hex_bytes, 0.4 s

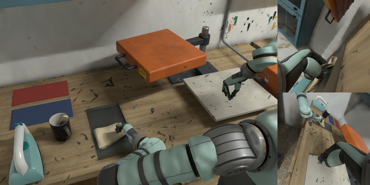R 362 655 813, 10 99 -3, -95 11 28, 0, tips 11 37 104, 19 42 105, 3 43 105. L -82 809 765, -52 72 47, 48 70 -53, 10, tips 12 -28 104, 18 -49 105, 4 -51 105. Camera 832, -1 61 79, 100 1 0

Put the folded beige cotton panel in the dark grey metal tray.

800800800800800800FFF7FF7E680180380C80D8008008007D88527A0800800800C4B8008008008008037F18007F4804
